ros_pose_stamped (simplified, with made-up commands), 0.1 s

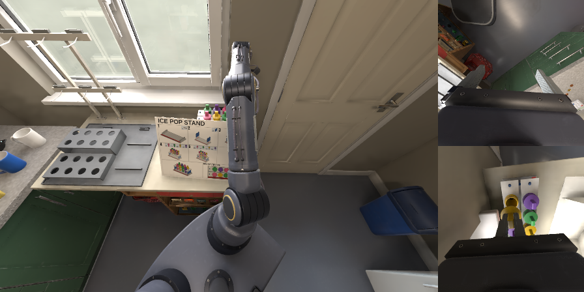R 463 -619 213, 0 0 -100, -69 72 0, 11. L 343 463 321, 0 0 -100, 0 100 0, 110. Base. Head -45 53. Camera 26 -53 689, 43 -43 -80, -70 -71 0
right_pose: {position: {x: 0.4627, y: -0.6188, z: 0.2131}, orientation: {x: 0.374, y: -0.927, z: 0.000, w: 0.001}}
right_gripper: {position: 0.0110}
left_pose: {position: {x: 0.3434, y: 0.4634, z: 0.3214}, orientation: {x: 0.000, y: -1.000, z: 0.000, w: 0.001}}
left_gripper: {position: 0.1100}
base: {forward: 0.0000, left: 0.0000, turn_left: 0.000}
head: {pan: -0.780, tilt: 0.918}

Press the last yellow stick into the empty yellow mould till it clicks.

right_pose: {position: {x: 0.4610, y: -0.6193, z: 0.2042}, orientation: {x: 0.374, y: -0.927, z: 0.000, w: 0.001}}
right_gripper: {position: 0.0000}
left_pose: {position: {x: 0.3436, y: 0.4632, z: 0.3215}, orientation: {x: 0.000, y: -1.000, z: 0.000, w: 0.001}}
base: {forward: -0.0001, left: -0.0001, turn_left: 0.000}
head: {pan: -0.778, tilt: 0.918}
